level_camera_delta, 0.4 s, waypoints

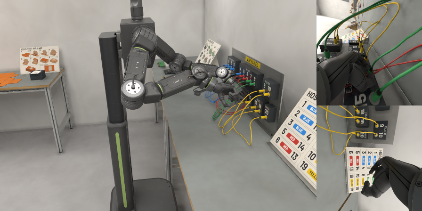R 299 453 1057, 37 67 -64, 89 -7 44, 13, tips 14 21 91, 14 57 92, 6 36 62, -8 34 56, -18 33 50. L 472 597 1473, 62 78 1, -9 6 99, 3, tips 15 -28 91, 16 -48 93, 6 -38 53, -8 -35 48, -18 -34 43. Base. Camera 687, -2 38 92, 100 5 0

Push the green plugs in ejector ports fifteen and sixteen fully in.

R500500500500500500501i500501500m500501499r500500500l501500501 L510501504500500500497t502478486i505522484m500500500r500501501l500500500 B500500500
